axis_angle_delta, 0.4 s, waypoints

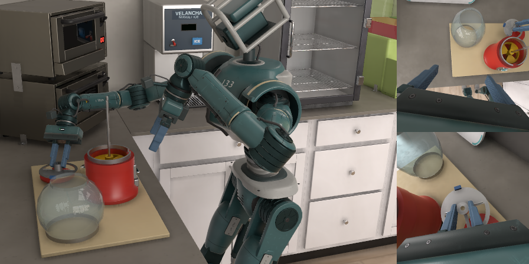R 632 -77 1008, 28 58 -77, 90 -43 0, 25. L 397 253 1191, 41 -11 -90, -25 -97 0, 110. Base. Camera 692 1490 1672, -30 -89 -34, -95 31 2

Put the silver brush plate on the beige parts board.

right position: -11.5 -8.3 0.1; rotation: 0.06 0.06 1.00 2.7; gripper: 0.0
left position: 0.0 0.0 0.0; rotation: 0.79 -0.46 0.41 0.1
base: 0.0 0.0 0.0
